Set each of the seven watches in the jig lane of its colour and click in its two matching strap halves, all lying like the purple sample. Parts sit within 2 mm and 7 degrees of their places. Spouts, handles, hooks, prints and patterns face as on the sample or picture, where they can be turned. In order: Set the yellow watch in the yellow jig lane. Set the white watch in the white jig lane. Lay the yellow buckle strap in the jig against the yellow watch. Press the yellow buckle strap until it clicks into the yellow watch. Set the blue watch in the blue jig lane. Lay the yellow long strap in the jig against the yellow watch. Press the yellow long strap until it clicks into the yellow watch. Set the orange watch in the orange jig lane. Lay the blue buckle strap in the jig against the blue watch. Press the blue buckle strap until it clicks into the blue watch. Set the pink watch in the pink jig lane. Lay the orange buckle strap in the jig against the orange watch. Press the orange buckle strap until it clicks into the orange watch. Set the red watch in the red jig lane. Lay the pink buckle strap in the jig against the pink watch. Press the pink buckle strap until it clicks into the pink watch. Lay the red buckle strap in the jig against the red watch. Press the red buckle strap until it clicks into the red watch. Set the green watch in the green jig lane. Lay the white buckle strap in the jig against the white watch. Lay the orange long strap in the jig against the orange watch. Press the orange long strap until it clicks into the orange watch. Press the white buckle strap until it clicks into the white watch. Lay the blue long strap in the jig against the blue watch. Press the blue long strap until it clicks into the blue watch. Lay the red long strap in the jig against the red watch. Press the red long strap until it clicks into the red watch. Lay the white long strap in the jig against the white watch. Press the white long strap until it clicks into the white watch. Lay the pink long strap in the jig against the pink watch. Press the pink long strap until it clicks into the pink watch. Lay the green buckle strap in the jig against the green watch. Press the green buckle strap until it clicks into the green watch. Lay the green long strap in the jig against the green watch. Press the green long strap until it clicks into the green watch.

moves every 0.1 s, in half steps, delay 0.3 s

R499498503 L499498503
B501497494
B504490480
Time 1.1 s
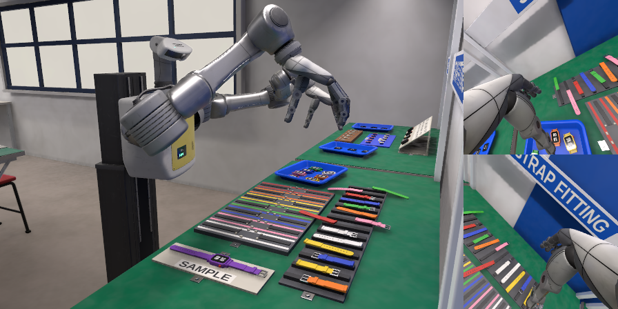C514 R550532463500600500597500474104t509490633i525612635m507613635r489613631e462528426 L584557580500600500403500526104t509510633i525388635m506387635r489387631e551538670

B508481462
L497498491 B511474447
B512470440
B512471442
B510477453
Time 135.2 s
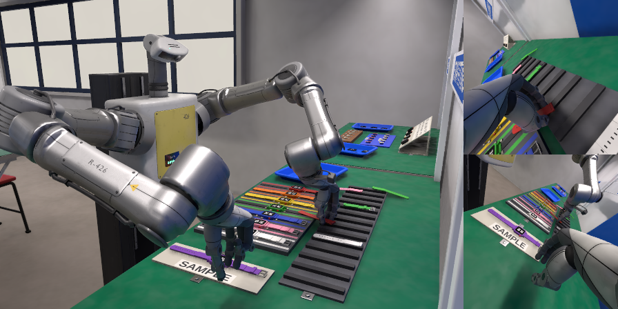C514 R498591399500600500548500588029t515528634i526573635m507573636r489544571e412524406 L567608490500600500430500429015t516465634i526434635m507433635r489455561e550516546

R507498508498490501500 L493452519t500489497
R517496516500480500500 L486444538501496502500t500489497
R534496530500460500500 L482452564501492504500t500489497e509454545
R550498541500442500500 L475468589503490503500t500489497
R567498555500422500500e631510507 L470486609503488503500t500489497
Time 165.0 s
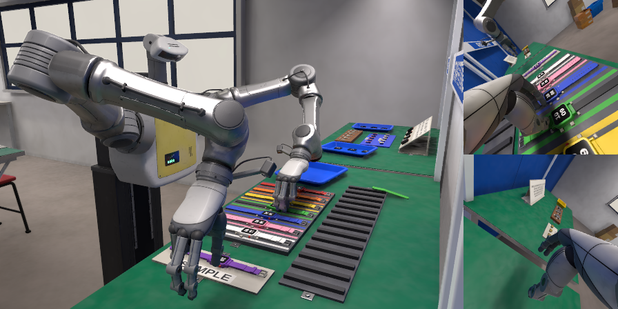C514 R489584383500600500452500412078t511504634i526598636m507598636r489543571e421502413 L540605506493599485549517586025t515469633i526427635m507427635r489456571e569518608

L494500500t499507503
L496488499
L504482505t499506502
L516478512t500502500
L535480521500500500500t500498499
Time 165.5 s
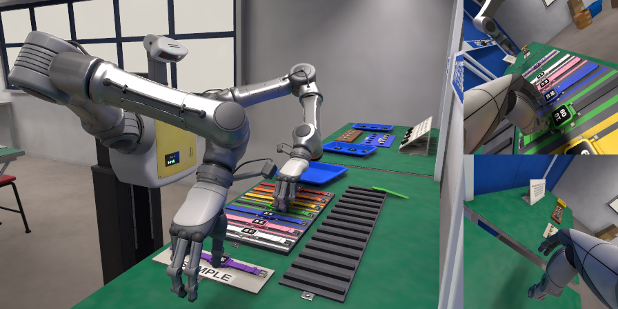C514 R489585382500600500452500412078t511504634i526598636m507598636r489543571e421502413 L539605505492599486549516586028t515471634i526427635m507427635r489456571e568517607

L557484531502500499500t501497499
L582490544504500499500
L602494555505498496500
L614498560507498496500
L617498563507500496500
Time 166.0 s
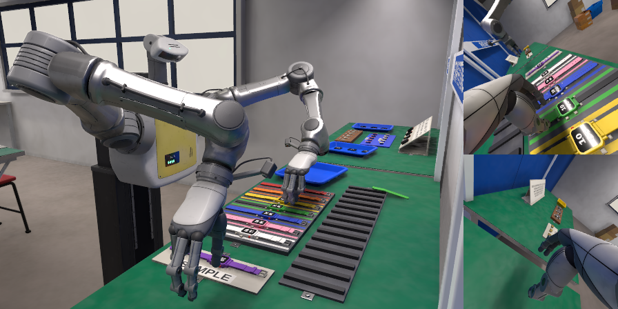C514 R489584382500600500452500412078t511504634i526598636m507598636r489543571e421502413 L548600510492599486549516586030t515473635i526427635m507427635r489456571e567516613

L619498562505500496500
L618498561505500496500
L618500561507500496500
L618498561507500496500
L618498561507498496500e510516476
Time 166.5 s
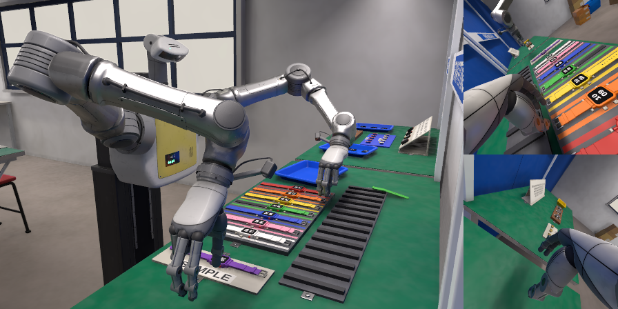C514 R489584382500600500452500412078t511504634i526598636m507598636r489543571e421502413 L578600526495599490549511587029t515473635i526427635m507427635r489456571e566517623

L618500561507498496500
L615498557507500494500
L613498558507500494500
L602502553507500496500
L584508542505500496500
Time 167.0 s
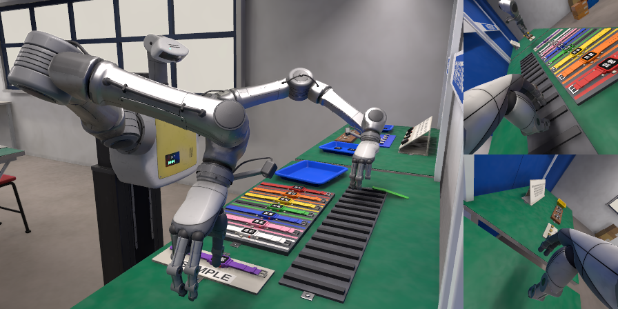C514 R489584383500600500452500412078t511504634i526598636m507598636r489543571e421502413 L609600542497600495548506587029t515473635i526427635m507427635r489456571e568522621

L558514526505500496500
L532516516
L512514507e506540477
hold
hold
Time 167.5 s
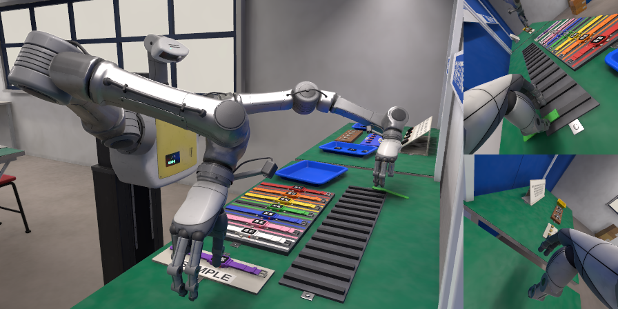C514 R489584383500600500452500412078t511504634i526598636m507598636r489543571e420502413 L631602553499600499548501587029t515473635i526427635m507427635r489456571e572534610

hold
hold
hold
hold
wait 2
L496506499
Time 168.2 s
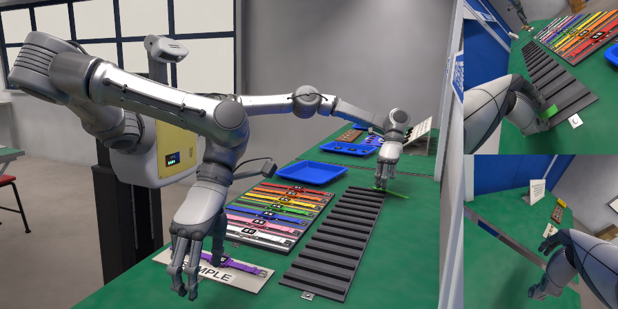C514 R489584383500600500452500412078t511504634i526598636m507598636r489543571e420502413 L632604553500600500549500587029t515473635i526427635m507427635r489456571e572538609

L494512500
L494518502500502500500
L497516503t501497500i500501500m500502500
L496514501t501494500i500505500m500505500
L498508501t501494500i500508500
Lt501494500i500505500m500505500
Lt501495500i500505500m500505500
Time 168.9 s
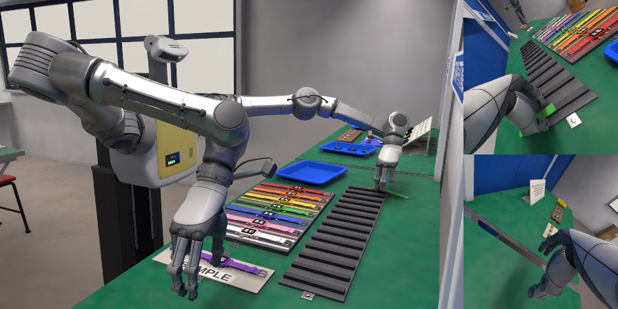C514 R489584383500600500452500412078t511504634i526598636m507598636r489543571e420502413 L632607553500600500549500587028t515472635i526427635m507427635r489456571e572540608

Lt500499499i500501500m500502500
L497498503t501494498i499503499m500501499
Lt501489497i499504498m500503498r500500497
L496496501t501487496i499506498m500504498
L496484501t501488497m500505498r500500497
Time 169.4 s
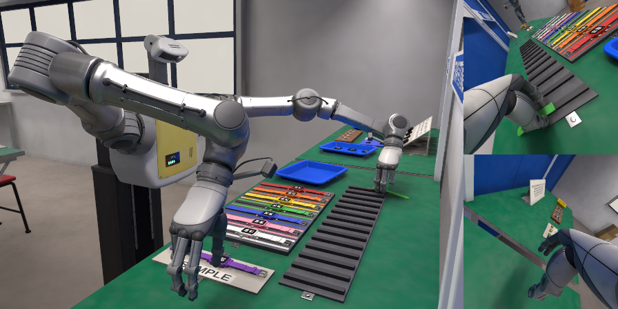C514 R489584383500600500452500412078t511504634i526598636m507598636r489543571e420502413 L632608553500600500549500587017t516467635i526434636m507433636r489456571e572541608

L494468502500502500500t501489497i499507498r500500497
L482450497499512498500t501489497r500500497
L464442492499526498500t501489497r500500497
L441452484499544498500t501489497r500499497
L420468478498562501500t501489497r500499497
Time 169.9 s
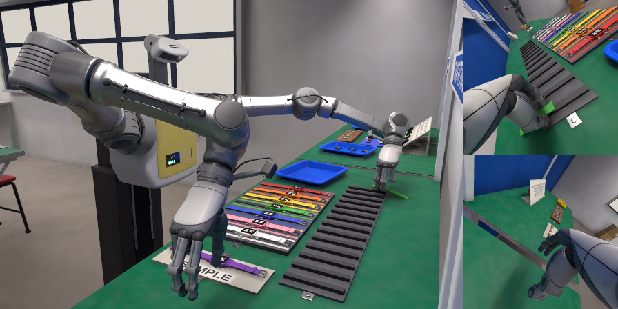C514 R489584383500600500452500412078t511504634i526598636m507598636r489543571e420502413 L632605553500600500550500587015t516465634i526434635m507433635r489456567e572539609

L402486473498578501500t501489497r500499497
L390494468498588501500t501489497r500499498e496466466
L386498467498590501500t501489497
L386498467498592501500t501489497r500498499
L386500469499592502500t501489497
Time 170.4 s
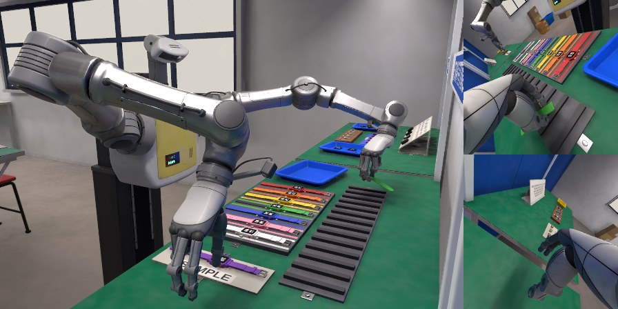C514 R489584383500600500452500412078t511504634i526598636m507598636r489543571e420502413 L616596548501600498582500557015t516465634i526434635m507433635r489455562e571528609

L386500467499592502500t501489497
L388498467499592502500t501489497
L388498467499592502500t501489497e489470434
L386498467499592502500t501489497
L386500467499592504500t501489497
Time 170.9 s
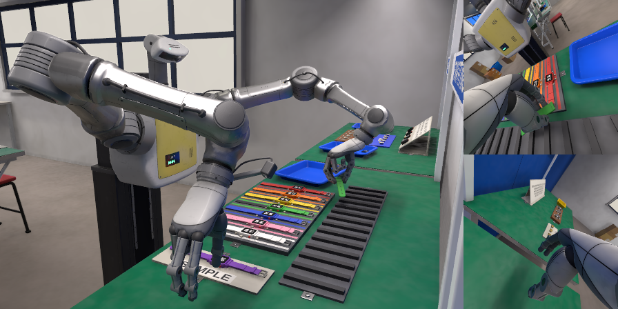C514 R489584382500600500452500412078t511504634i526598636m507598636r489543571e421502413 L588596540500600496598499480015t516465634i526434635m507433635r489453560e569519600

L388500467499592504500t501489497
L388500467499592504500t501489497
L388498467501592504500t501489497e468476414
L388498469501590504500t501489497e462476409
L391500470501588504500t501489497e458480410
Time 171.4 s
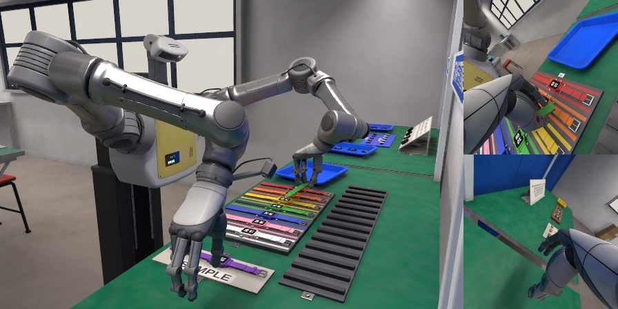C514 R489584382500600500452500412078t511504634i526598636m507598636r489543571e421502413 L559596531495600496552499415015t516465634i526434635m507433635r489453560e565511585

L400506472501582504500t501489497e458488415
L418522477501568502500t501489497m499506498
L439536483499550502500t501489497
L462540491499530502500t501489497
L480534498501514502500t500489497m500505498
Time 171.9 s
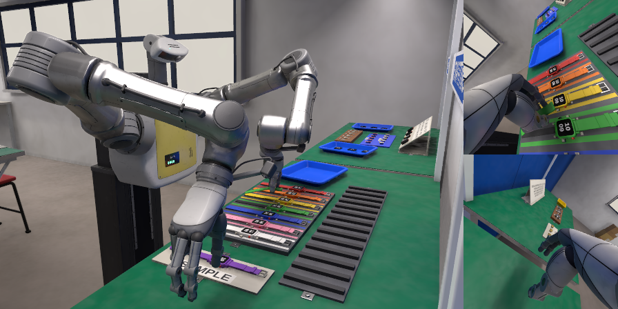C514 R489584382500600500452500412078t511504634i526598636m507598636r489543571e421502413 L531596522492600503475501403015t516465634i526434635m507433635r489453560e555505562

L494520500t500489497
Lt500489497
Lt500489497
Lt500489497
L499498502t500489497
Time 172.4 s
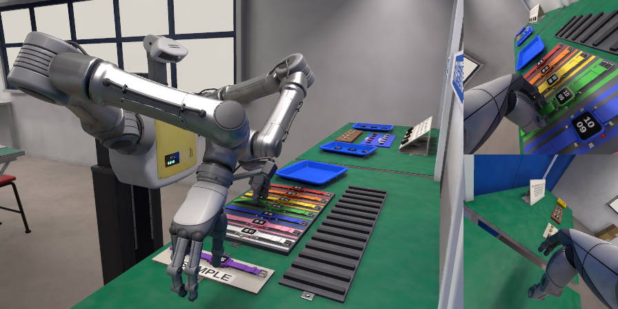C514 R489584382500600500452500412078t511504634i526598636m507598636r489543571e421502413 L522605519492600505451501413015t516465634i526434635m507433635r489453560e551509552

Lt500489497
Lt500489497
L501498504t500489497
Lt500489497
Lt500489497
Lt500489497
Lt500489497
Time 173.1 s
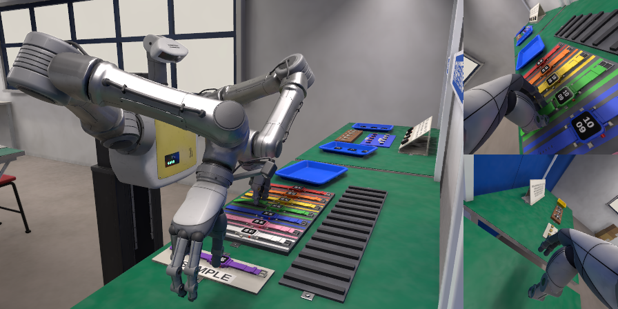C514 R489584382500600500452500412078t511504634i526598636m507598636r489543571e421502413 L522605519492600505451500413015t516465634i526434635m507433635r489453560e551509552

L501498504t500489497
L506498505503498503500t500489497
L512500505504496505500t500489497
L514500506504496505500t500489497
L511502507503498503500t500489497
L506502505t500489497
L501504502t500489497
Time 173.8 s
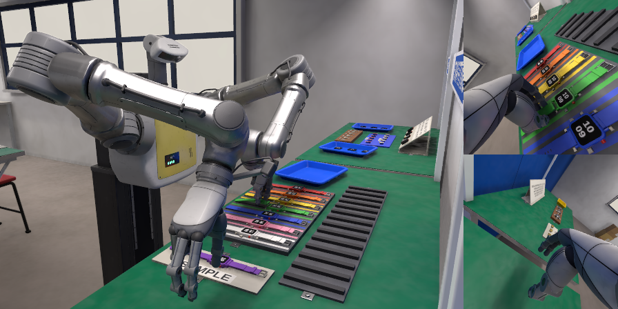C514 R489584382500600500452500412078t511504634i526598636m507598636r489543571e421502413 L523605520489599507452501412015t516465634i526434635m507433635r489453560e552510553

L499506502t500489497
L499506502t500489497
L498504501t500489497
Lt500489497
L498500501t500489497
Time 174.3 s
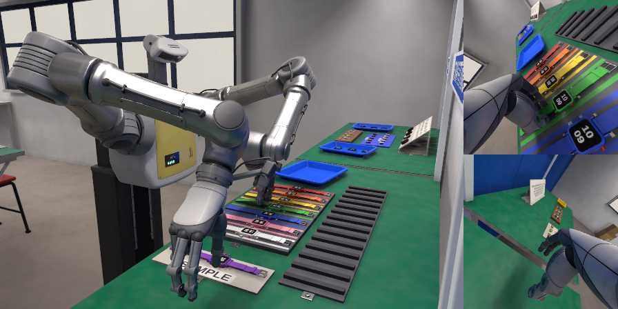C514 R489584382500600500452500412078t511504634i526598636m507598636r489543571e421502413 L524606520488599508453501412015t516465634i526434635m507433635r489453560e553511554

L499500502t500494499i499503499m500503499
Lt500501500i500501500m500501500
L499500504i500499500m500499500
Lm500499500
L499494502t500500499i500499500m500498500
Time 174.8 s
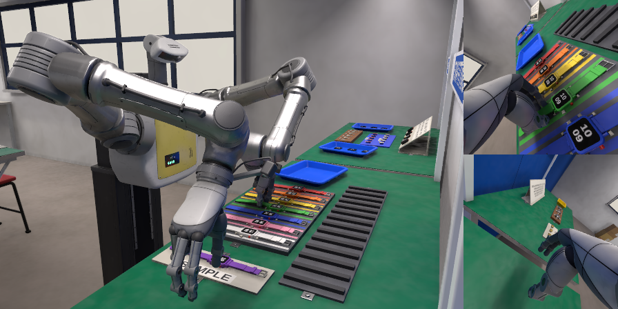C514 R489584382500600500452500412078t511504634i526598636m507598636r489543571e421502413 L524607520488599508453501412016t516466635i526434635m507433635r489453560e553512553

L501484502t500501500i500498500
L506476505502500493500t499505500i500495500m500495500
L514474511506500484500i500495500r500502505
L519482513509502474500
L523494514510502472500r500501506
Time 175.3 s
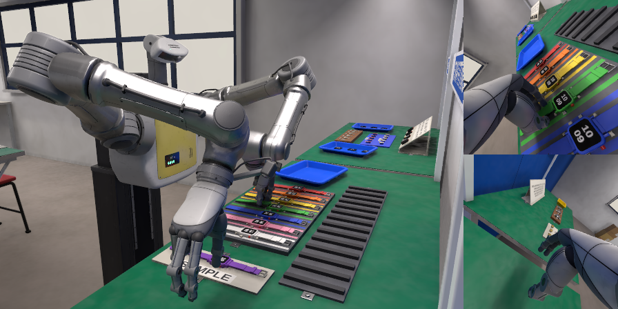C514 R489584382500600500452500412078t511504634i526598636m507598636r489543571e421502413 L524605520488599508453502412020t516468634i526432635m507431636r489453560e553511554

L520506511508502479500r500501506
L514512504505500488500
L509516502r500501504
L504520501e498512488
L504526501
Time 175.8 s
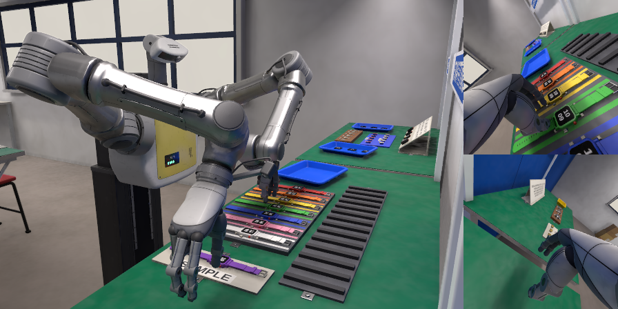C514 R489584382500600500452500412078t511504634i526598636m507598636r489543571e421502413 L530603523507599515454517413029t515472634i526427635m507427636r489456569e549507549

L505534503
L507538504
Lt499506502
L509526510t498508503
L507512510t498510504
